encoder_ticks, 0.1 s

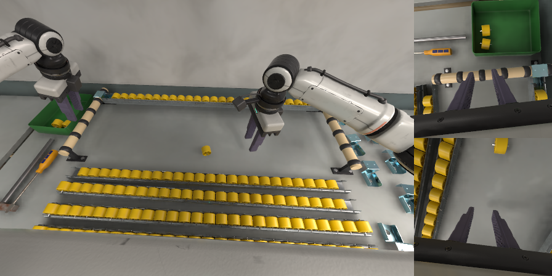R joints 65 32 -70 98 71 -98 140, 463 -132 67, 0 2 -100, 98 20 1, 42. L joints 74 56 -72 78 61 -99 -69, 526 488 115, 1 34 -94, 100 5 3, 40. Torso joints 387. Base. Head 3 54. Camera 143 4 526, 58 3 -81, 5 -100 0
2792,2409,1257,3163,2853,933,3636,42,2894,2681,1230,2930,2748,921,1267,40,387,0,0,2048,2080,2666

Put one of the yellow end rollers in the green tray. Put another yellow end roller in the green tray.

2770,2518,1283,3223,2874,943,3605,42,2887,2660,1227,3006,2788,897,1381,40,387,0,0,2048,2082,2666
